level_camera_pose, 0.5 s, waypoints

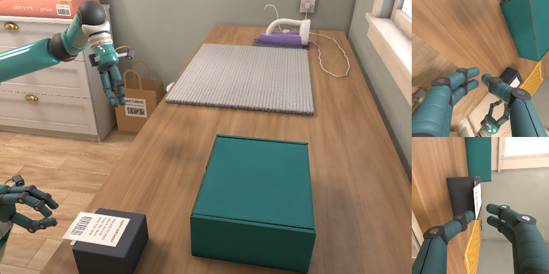R -329 529 551, 97 11 -20, 11 -99 -2, 20, tips 0 -19 145, 12 18 147, -12 18 146. L -235 426 880, 28 86 -42, 49 -51 -71, 3, tips 0 11 145, 12 -10 146, -12 -10 146. Base. Camera 1382, 0 53 85, 100 0 0
R418632388597511480511401498020t500500500i500500500m500500500 L441606470528586458549449429003t500500500i500500500m500500500 B500500500

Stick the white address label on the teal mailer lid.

R429637385598508480508400499020t500499500i500501500 L441606470528586458549449429004
